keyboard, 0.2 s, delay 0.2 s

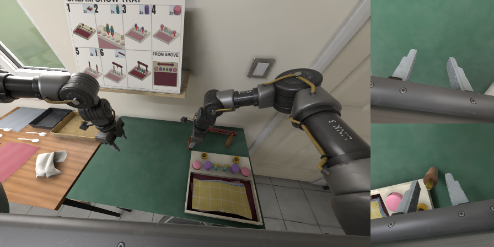R 37 576 374, -24 97 4, 15 0 99, 47. L -302 493 312, 0 100 0, 15 0 99, 55. Base. Head 3 49. Camera 1444, 0 75 66, 100 0 0

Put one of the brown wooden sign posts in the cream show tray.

R> a4 f3 w1
